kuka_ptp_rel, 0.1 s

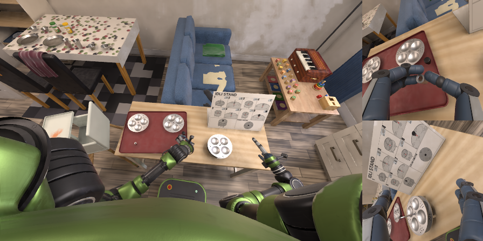R joints 66 -8 88 90 -99 56, 413 -422 175, 80 20 -57, -36 -60 -71, 126, tips 0 -75 146, 12 74 147, -12 74 147. L joints -40 -19 106 0 -46 96, 434 35 131, 76 19 -63, -13 -89 -43, 4, tips 0 12 129, 12 -6 129, -12 -13 131. Torso joints 762. Base. Camera 97 9 971, 48 7 -87, 14 -99 0

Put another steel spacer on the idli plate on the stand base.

L: PTP_REL {A1 -1.11, A2 0.95, A3 0.05, A4 -0.16, A5 -1.04, A6 0.15}
L: GRIP(0.0)
